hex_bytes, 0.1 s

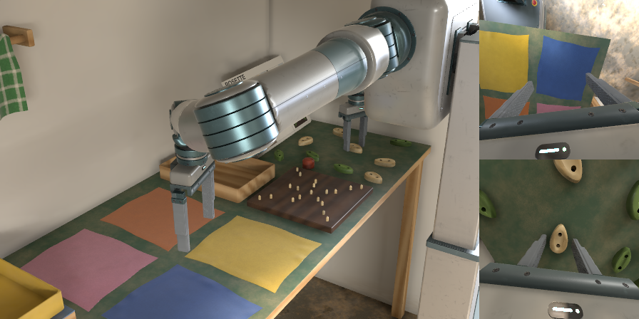R 404 873 1949, 0 100 0, -85 0 -52, 62. L -109 668 1067, 0 100 0, -33 0 -94, 128. Base. Camera 890, -1 43 90, 100 2 0

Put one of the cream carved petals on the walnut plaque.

7FE7FD813800800800A41800800800800800800000800800800
